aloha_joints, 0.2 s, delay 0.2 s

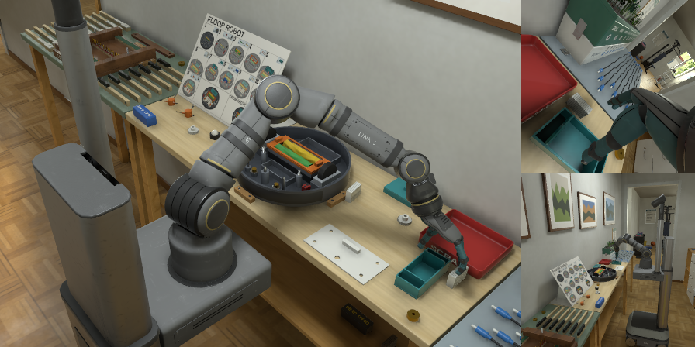R joints -11 50 -56 93 14 34 50, 460 -326 86, -1 0 -100, 5 -100 0, 81, tips 12 -10 103, 18 88 105, 4 88 106. Torso joints 557. Base. Camera -392 -712 922, 53 61 -59, 76 -65 1
[-0.186, 0.864, -0.985, 1.620, 0.238, 0.598, 0.875, 1.00, 0.012, -0.010, 0.103, 0.018, 0.088, 0.105, 0.004, 0.088, 0.106, 0.557, 0.000, 0.000, 0.000]

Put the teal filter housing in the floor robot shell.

[-0.185, 0.879, -0.982, 1.624, 0.243, 0.580, 0.887, 1.00, 0.012, -0.009, 0.104, 0.017, 0.089, 0.104, 0.004, 0.088, 0.106, 0.557, 0.000, 0.000, 0.000]
